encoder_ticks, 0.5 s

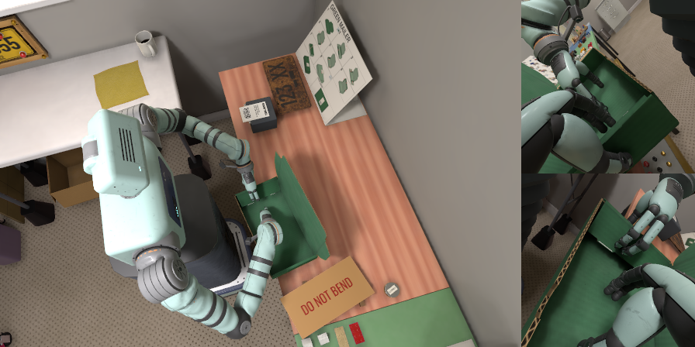R joints 23 35 -47 110 74 -76 -5, 327 -67 877, 0 -6 -100, 17 98 -6, 61, tips 12 3 104, 17 75 105, 3 77 105. L joints 13 33 -39 114 79 -72 -17, 307 61 894, 2 -14 -99, -15 98 -14, 36, tips 13 -17 104, 18 -64 105, 3 -67 105. Torso joints 366. Base. Camera 278 -418 2202, 6 39 -92, 96 -27 -5
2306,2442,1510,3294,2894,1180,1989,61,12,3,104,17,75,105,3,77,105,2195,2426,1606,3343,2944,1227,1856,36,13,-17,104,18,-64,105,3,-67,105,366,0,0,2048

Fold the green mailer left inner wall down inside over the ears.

2312,2437,1498,3275,2889,1165,1997,46,13,3,104,18,76,105,4,68,107,2246,2419,1553,3334,2892,1134,1976,26,13,-23,104,17,-58,105,3,-64,105,365,0,0,2048
